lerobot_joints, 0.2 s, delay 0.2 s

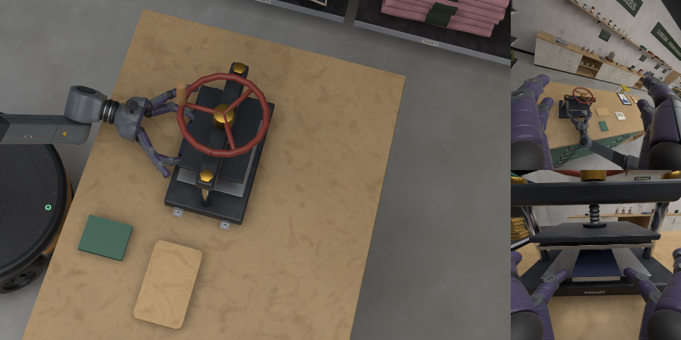R joints -15 -3 9 69 -126 -45 -131, 550 -424 74, 70 -71 -9, -71 -70 0, 151, tips 22 -119 156, 22 122 155, -22 61 176, -22 -61 176. L joints 15 36 -1 132 -86 63 -91, 483 15 687, 34 -92 -17, -82 -38 43, 151, tips 22 88 176, 22 -88 176, -22 -88 176, -22 88 176. Torso joints 920. Camera 139 -1211 1998, 25 30 -92, 86 -51 7
{"right_j1.pos": -15.1, "right_j2.pos": -3.2, "right_j3.pos": 9.2, "right_j4.pos": 68.9, "right_j5.pos": -125.6, "right_j6.pos": -45.4, "right_j7.pos": -131.5, "right_grip.pos": 100, "right_thumb_x.pos": 22.4, "right_thumb_y.pos": -119.3, "right_thumb_z.pos": 156.0, "right_index_x.pos": 22.1, "right_index_y.pos": 122.1, "right_index_z.pos": 155.0, "right_middle_x.pos": -22.1, "right_middle_y.pos": 60.7, "right_middle_z.pos": 175.9, "right_ring_x.pos": -22.1, "right_ring_y.pos": -60.9, "right_ring_z.pos": 175.7, "left_j1.pos": 15.5, "left_j2.pos": 36.0, "left_j3.pos": -0.7, "left_j4.pos": 131.8, "left_j5.pos": -86.5, "left_j6.pos": 63.4, "left_j7.pos": -90.7, "left_grip.pos": 100, "left_thumb_x.pos": 22.1, "left_thumb_y.pos": 87.6, "left_thumb_z.pos": 175.9, "left_index_x.pos": 22.1, "left_index_y.pos": -87.7, "left_index_z.pos": 175.8, "left_middle_x.pos": -22.1, "left_middle_y.pos": -87.7, "left_middle_z.pos": 175.8, "left_ring_x.pos": -22.1, "left_ring_y.pos": 87.7, "left_ring_z.pos": 175.8, "t1.pos": 919.6}

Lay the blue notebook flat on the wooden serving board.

{"right_j1.pos": -12.3, "right_j2.pos": -3.1, "right_j3.pos": 12.1, "right_j4.pos": 69.0, "right_j5.pos": -121.9, "right_j6.pos": -39.2, "right_j7.pos": -135.7, "right_grip.pos": 100, "right_thumb_x.pos": 22.5, "right_thumb_y.pos": -119.4, "right_thumb_z.pos": 155.9, "right_index_x.pos": 22.1, "right_index_y.pos": 122.4, "right_index_z.pos": 154.8, "right_middle_x.pos": -22.1, "right_middle_y.pos": 60.3, "right_middle_z.pos": 175.9, "right_ring_x.pos": -22.1, "right_ring_y.pos": -60.5, "right_ring_z.pos": 175.7, "left_j1.pos": 15.4, "left_j2.pos": 36.0, "left_j3.pos": -0.6, "left_j4.pos": 131.9, "left_j5.pos": -86.4, "left_j6.pos": 63.4, "left_j7.pos": -90.7, "left_grip.pos": 100, "left_thumb_x.pos": 22.1, "left_thumb_y.pos": 87.6, "left_thumb_z.pos": 175.9, "left_index_x.pos": 22.1, "left_index_y.pos": -87.7, "left_index_z.pos": 175.8, "left_middle_x.pos": -22.1, "left_middle_y.pos": -87.7, "left_middle_z.pos": 175.8, "left_ring_x.pos": -22.1, "left_ring_y.pos": 87.7, "left_ring_z.pos": 175.8, "t1.pos": 919.6}
